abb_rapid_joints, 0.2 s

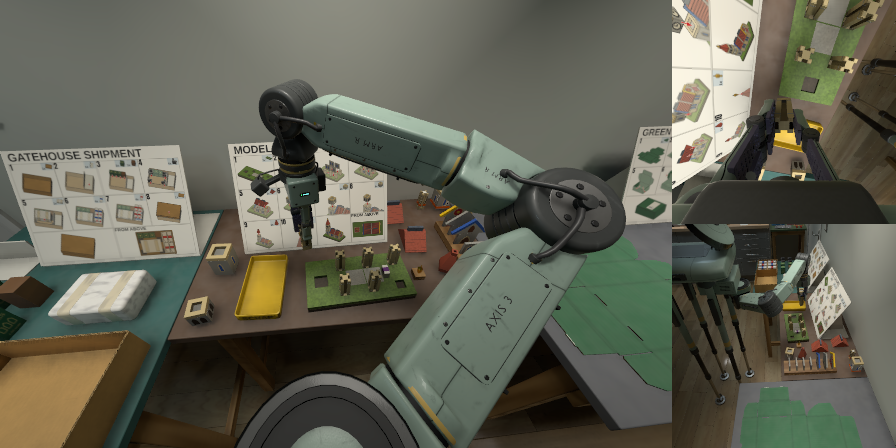R joints 60 110 -67 117 -61 99 -41, 604 29 1000, 1 1 -100, -97 -25 -1, 21. Torso joints 611. Base. Head -5 43. Camera 239 -8 1346, 73 -6 -68, -9 -100 0
MoveAbsJ [60.5,110.5,-66.8,117.2,-61.0,99.3,-41.1], vmax, fine, tool0;
g_MoveTo 21.2;
Set_torso [610.5];
Set_base [0.0,0.0,0.0];
Set_head [-5.1,42.7];

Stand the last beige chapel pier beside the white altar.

MoveAbsJ [69.4,108.2,-64.3,119.8,-60.8,102.0,-44.0], vmax, fine, tool0;
g_MoveTo 0.4;
Set_base [-0.1,-0.1,0.0];
